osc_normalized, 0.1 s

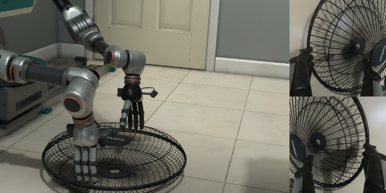R 633 -438 112, 7 36 -93, 6 -93 -35, 126, tips 0 -75 145, 23 74 147, 0 74 147, -23 74 147. L 634 -112 112, 7 -34 -94, -5 -94 33, 126, tips 0 76 145, 23 -73 147, 0 -73 147, -23 -73 147. Camera 1110 -1601 689, -26 92 -29, 96 28 4

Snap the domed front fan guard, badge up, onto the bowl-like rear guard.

[0.005, -0.004, -0.013, 0.000, 0.000, 0.000, -0.83, 0.000, 0.000, 0.000, 0.000, 0.000, 0.000, 0.000, 0.000, 0.000, 0.000, 0.000, 0.000, -0.002, 0.002, -0.019, 0.000, 0.000, 0.000, -0.83, 0.000, 0.000, 0.000, 0.000, 0.000, 0.000, 0.000, -0.006, 0.000, 0.000, -0.007, -0.001]
